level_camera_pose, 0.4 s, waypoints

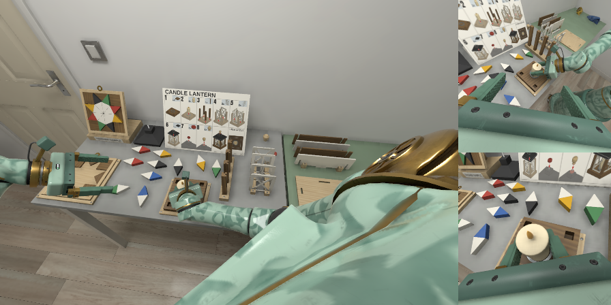R -185 673 398, -31 62 72, 92 1 39, 47. L -363 459 316, 72 58 39, 47 1 -88, 110. Base. Head -38 49. Camera 1544, 0 76 66, 100 0 0
R454668350469562572592501539047 L409615329572558539547501412110 B500500500 E500500

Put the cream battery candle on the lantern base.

R454669349469562572592501539037 E501500
